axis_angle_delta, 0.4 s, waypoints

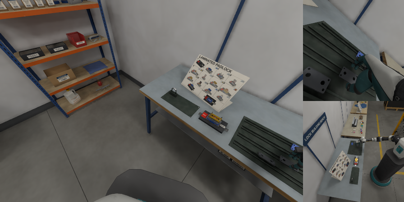R 434 -654 38, 0 0 -100, 87 -50 1, 52, tips 15 13 124, 24 80 125, 6 80 126, -10 40 66, -21 39 59. Base. Camera 68 14 691, 66 19 -73, 26 -96 0

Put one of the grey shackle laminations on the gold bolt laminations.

position: 0.3 0.1 -2.2; rotation: 0.95 0.32 -0.02 0.6; gripper: 5.3; index: 0.0 0.0 0.0; middle: 0.0 0.0 0.0; ring: 0.0 0.0 0.0; little: 0.0 0.0 0.0
